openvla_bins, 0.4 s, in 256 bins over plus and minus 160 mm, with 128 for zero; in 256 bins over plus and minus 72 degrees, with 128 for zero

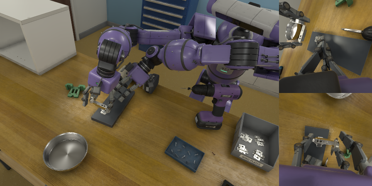R -166 43 758, -29 71 65, -88 -46 11, 78. L -102 8 856, -70 70 13, -17 -34 93, 0. Camera 648, 8 -74 -67

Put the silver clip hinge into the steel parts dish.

102 162 75 109 130 147 137 180 104 112 134 124 131 0
